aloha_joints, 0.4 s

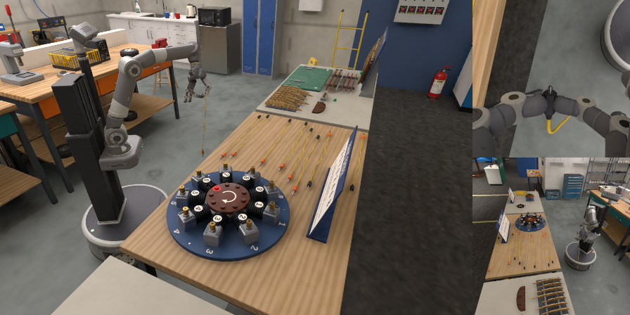R joints -19 18 17 74 -69 119 -164, 562 173 994, 12 -40 -91, -91 32 -26, 6, tips 0 -17 158, 30 95 176, 0 12 160, -30 95 176. Torso joints 476. Base. Camera 600 -1491 1644, 9 83 -56, 99 -11 0
[-0.331, 0.317, 0.291, 1.294, -1.201, 2.071, -2.870, 0.04, 0.000, -0.017, 0.158, 0.030, 0.095, 0.176, 0.000, 0.012, 0.160, -0.030, 0.095, 0.176, 0.476, 0.000, 0.000, 0.000]

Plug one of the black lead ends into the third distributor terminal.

[-0.333, 0.318, 0.288, 1.284, -1.208, 2.083, -2.881, 0.00, 0.000, -0.005, 0.151, 0.030, 0.095, 0.177, 0.000, -0.007, 0.148, -0.030, 0.095, 0.176, 0.476, 0.000, 0.000, 0.000]
